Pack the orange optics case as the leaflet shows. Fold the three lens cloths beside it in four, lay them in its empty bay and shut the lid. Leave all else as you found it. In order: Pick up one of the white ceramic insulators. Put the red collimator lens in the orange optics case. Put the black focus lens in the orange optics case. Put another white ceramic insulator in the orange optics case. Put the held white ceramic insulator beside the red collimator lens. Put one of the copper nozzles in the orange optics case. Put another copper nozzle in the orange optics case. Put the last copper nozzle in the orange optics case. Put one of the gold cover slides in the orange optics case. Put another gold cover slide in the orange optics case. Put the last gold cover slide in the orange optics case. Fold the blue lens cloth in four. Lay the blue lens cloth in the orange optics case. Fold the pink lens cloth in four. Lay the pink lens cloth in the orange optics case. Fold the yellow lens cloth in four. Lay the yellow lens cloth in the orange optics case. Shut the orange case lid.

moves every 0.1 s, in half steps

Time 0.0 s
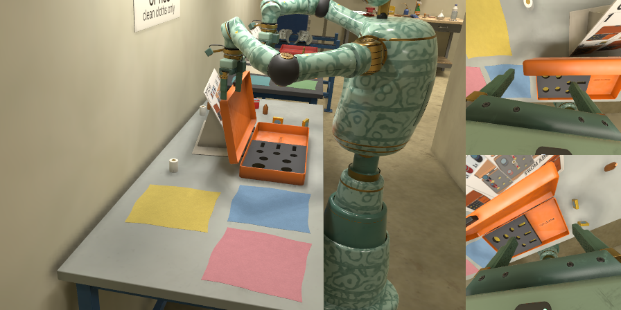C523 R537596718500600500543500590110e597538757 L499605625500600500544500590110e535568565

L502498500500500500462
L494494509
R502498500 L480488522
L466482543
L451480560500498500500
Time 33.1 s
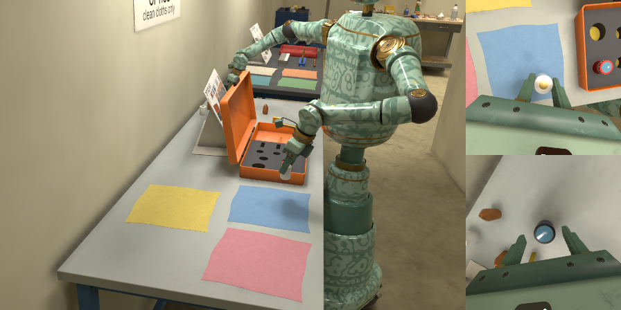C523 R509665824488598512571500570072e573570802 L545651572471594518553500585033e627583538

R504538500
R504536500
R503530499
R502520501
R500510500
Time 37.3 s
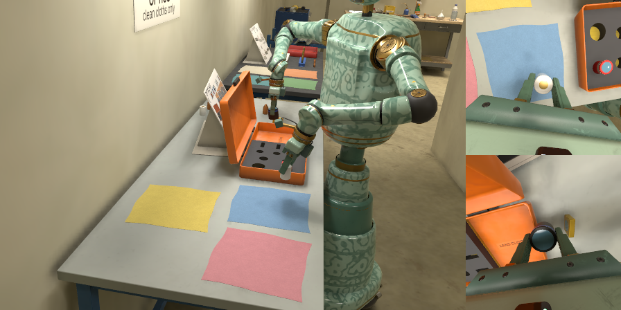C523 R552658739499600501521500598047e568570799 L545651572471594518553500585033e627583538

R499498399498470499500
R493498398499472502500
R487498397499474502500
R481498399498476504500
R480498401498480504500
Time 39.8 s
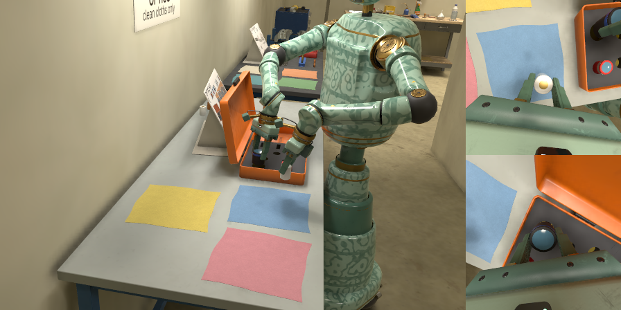C523 R527663623485598491451500587047e543583695 L545651572471594518553500585033e627583538

hold
hold
R503504504
R505508503
R504508502
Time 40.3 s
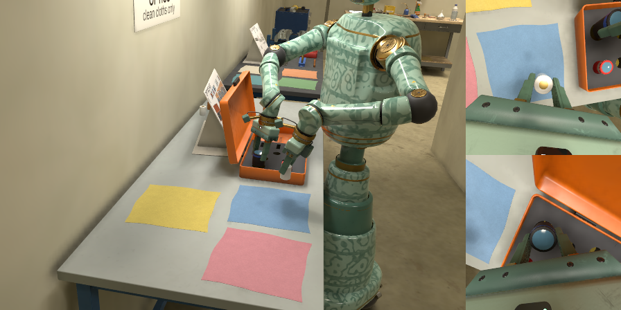C523 R528665624485598491451500587047e543584695 L545651572471594518553500585033e627583538

R502506501
R502508501
R502510501e505518503
R500512500e506516501
R499512502
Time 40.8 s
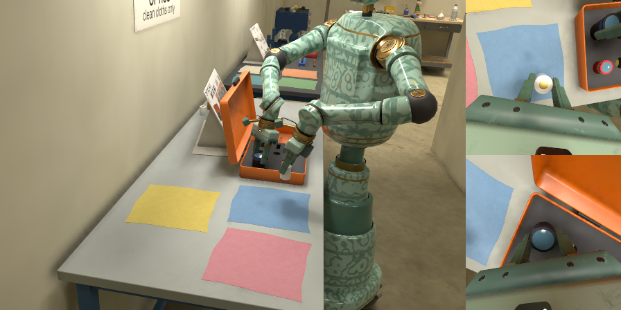C523 R528668623485598491451500587047e544587695 L545651572471594518553500585033e627583538

R500510500
R502510501
R502512501
R500510500
R500504500
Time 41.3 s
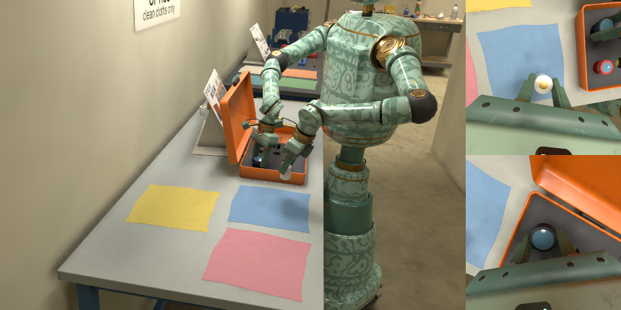C523 R528671623485598491451500587047e545589694 L545651572471594518553500585033e627583538

hold
hold
R501500503500500500516
hold
R500498500
R500490500
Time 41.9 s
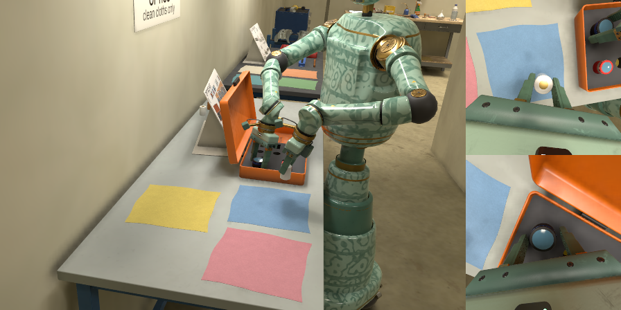C523 R528671624485598491451500587063e545589694 L545651572471594518553500585033e627583538

R502472501
R502454501
R502444501
R501446503
R499466502
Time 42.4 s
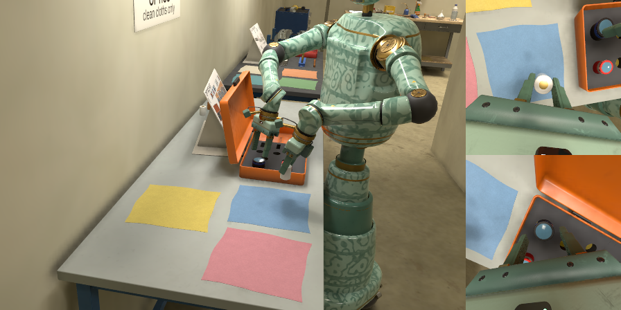C523 R528659624484598491451500587063e542582696 L545651572471594518553500585033e627583538

R500488500
hold
hold
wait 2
R507498521500502500505
R513498547501506498500
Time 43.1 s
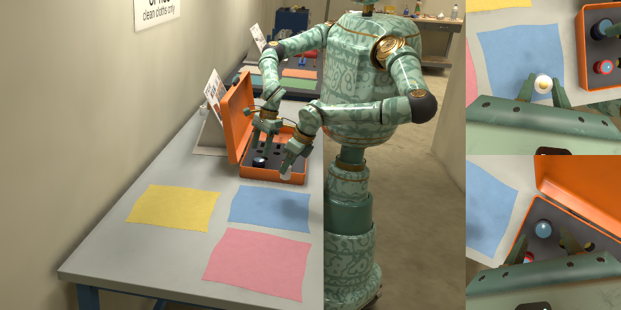C523 R528658624485598491451500587063e540580698 L545651572471594518553500585033e627583538

R517500573500510496500
R523500592501514494500e470498583
R527500603503514495500e473498589
R529500604504514493500e479496590
R527500603504514493500e485496589
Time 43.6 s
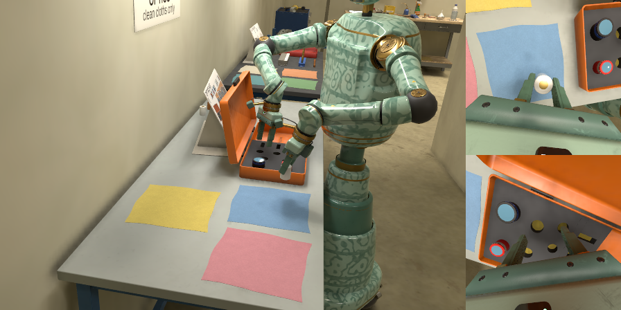C523 R534658646487599493460501592068e533579720 L545651572471594518553500585033e627583538

R527502603504516493500
R529502604504516493500
R527500603503514495500
R527500603503514495500
R527500603504514493500
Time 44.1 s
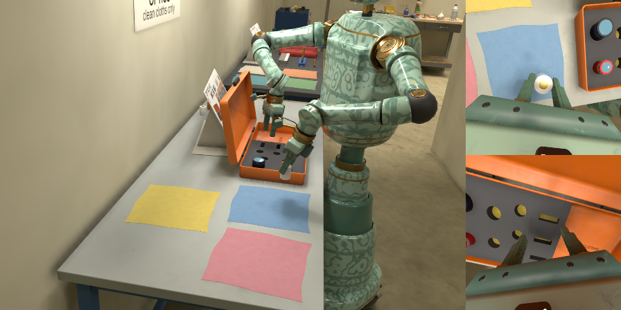C523 R541658674492600496473501596068e533578744 L545651572471594518553500585033e627583538

R527500603504514493500
R527500603503516495500
R527500603503516495500
R524500604503518495500
R522502605503520495500
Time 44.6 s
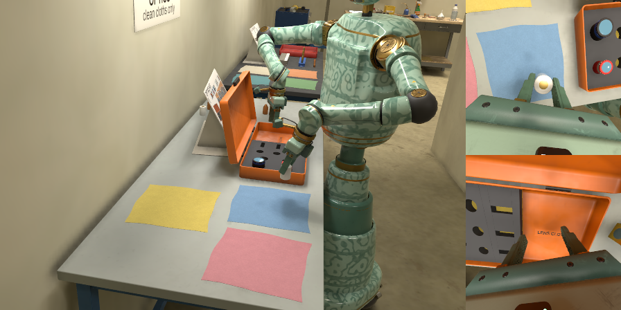C523 R548658701497600498487501599068e541575770 L545651572471594518553500585033e627583538

R520502604502522496500
R515500604502524496500
R513500605501526498500
R506500604500528500500
R500500603502528501500
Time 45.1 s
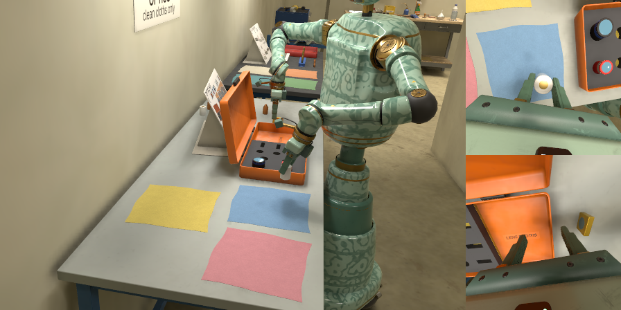C523 R553658732500600499513501599068e564571796 L545651572471594518553500585033e627583538

R491500603502526501500
R483500601504522502500
R477498600503518504500
R471498599502516505500
R464500598504514506500
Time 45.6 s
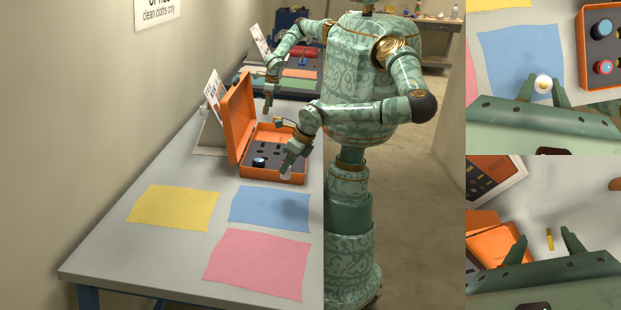C523 R548658759497600500532501595068e589567808 L545651572471594518553500585033e627583538

R459498596504512506500
R448498590504510506500
R437498582504508509500
R424500572505506512500
R414498560505502512500
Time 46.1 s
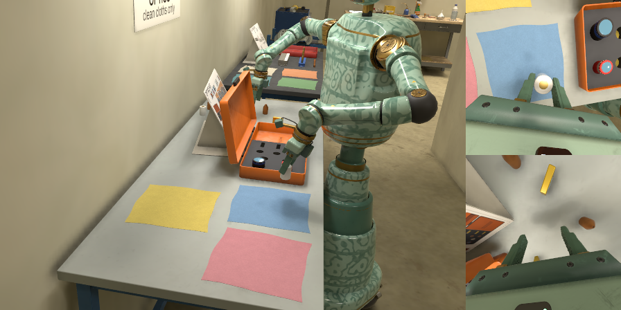C523 R535658781491600503540501592068e593566809 L545651572471594518553500585033e627583538

R405498547505498512500
R400498535506498514500
R397500527506496514500
R395498522506494514500e430504474
R394498516508494515500
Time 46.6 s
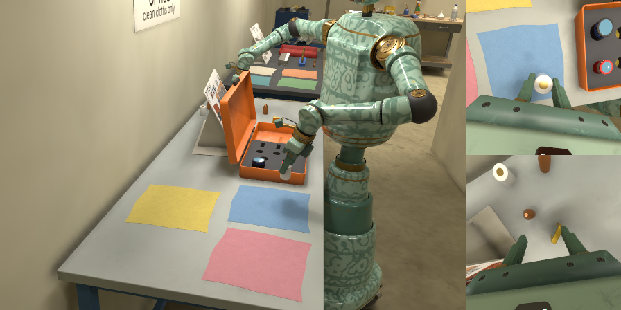C523 R506658793479597508537501593068e577568804 L545651572471594518553500585033e627583538

R394498512507494517500
R401502506506496514500
R405502502506496514500
R407504494506496514500
R413506490504496513500
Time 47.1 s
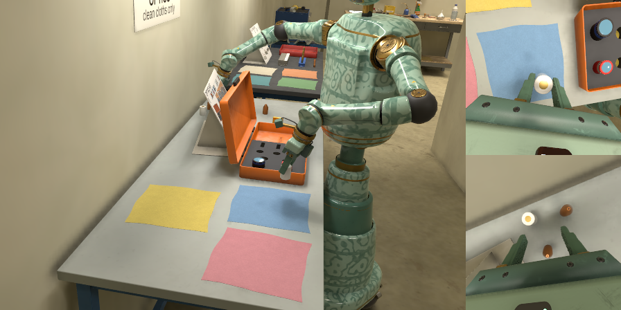C523 R479659795466593512534500594068e560571793 L545651572471594518553500585033e627583538

R428504488503496513500
R448502492504496511500
R474500494
R491500496
R499500497
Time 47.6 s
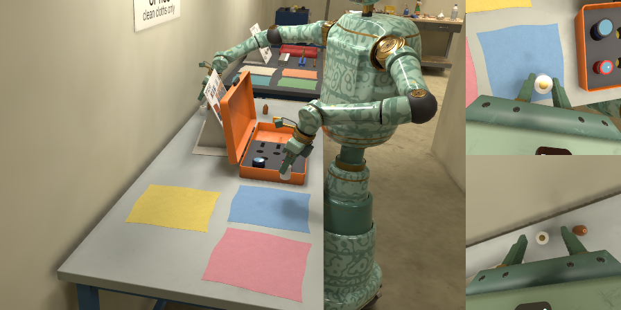C523 R467660794460591513531500595068e553575785 L545651572471594518553500585033e627583538

hold
R501502498500500500490
R501510498
R502518496
R501528494
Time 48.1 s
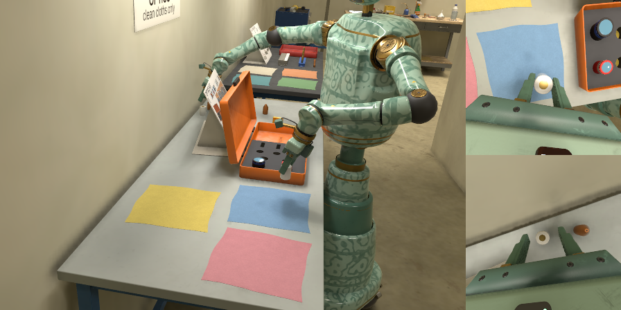C523 R467662794460591513531500595058e552577785 L545651572471594518553500585033e627583538

R501538494
R504544493
R504542493
R503532495
R502522496
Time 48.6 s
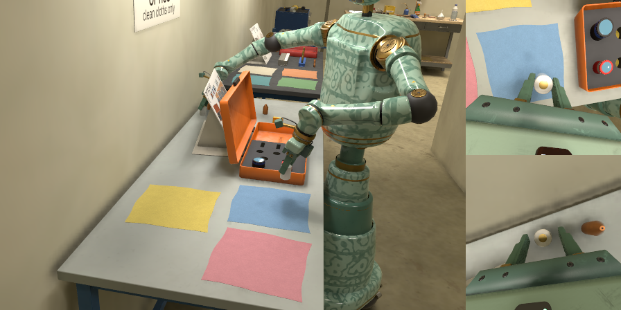C523 R468673792460591513531500595058e550583780 L545651572471594518553500585033e627583538

R501512498
hold
hold
R500498500502502501460
R500498500500502500460
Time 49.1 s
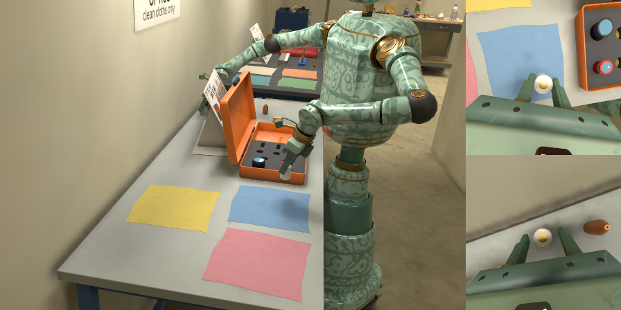C523 R468674792460591514532500595044e550584779 L545651572471594518553500585033e627583538

R501500498500500500460
R502500501500500500490
R502500501500500500490
R502500501500500500490
hold
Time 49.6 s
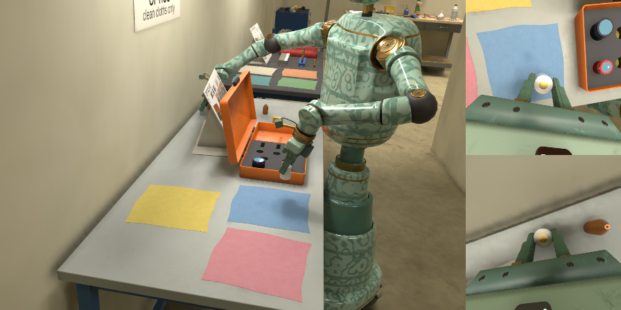C523 R468674792460590514532500595033e550584779 L545651572471594518553500585033e627583538

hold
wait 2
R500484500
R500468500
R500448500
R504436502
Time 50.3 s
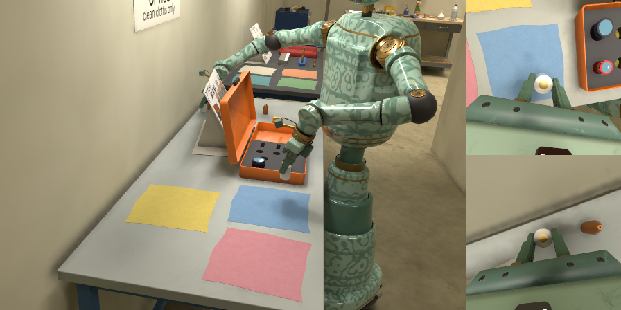C523 R468668792460590514532500595033e551580782 L545651572471594518553500585033e627583538

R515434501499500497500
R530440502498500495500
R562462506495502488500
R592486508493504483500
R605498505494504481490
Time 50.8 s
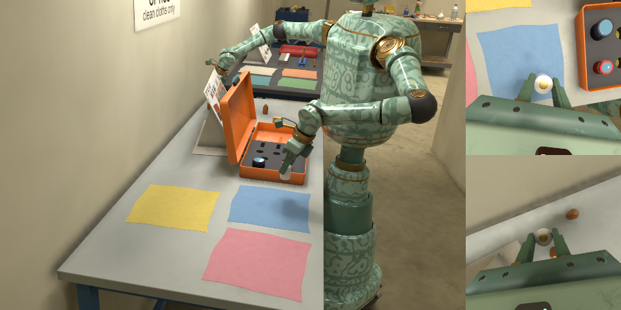C523 R480656793467594512534500594035e561570794 L545651572471594518553500585033e627583538

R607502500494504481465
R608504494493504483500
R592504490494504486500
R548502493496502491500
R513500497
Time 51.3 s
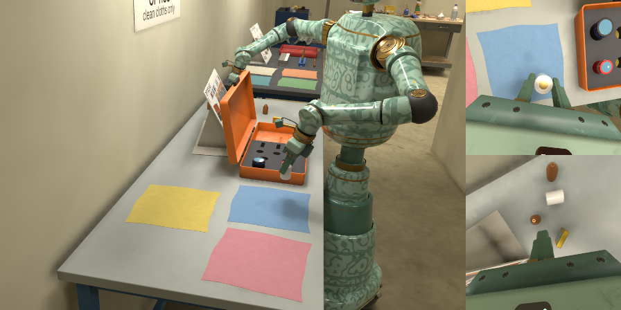C523 R504656791479597508536500593000e576567803 L545651572471594518553500585033e627583538

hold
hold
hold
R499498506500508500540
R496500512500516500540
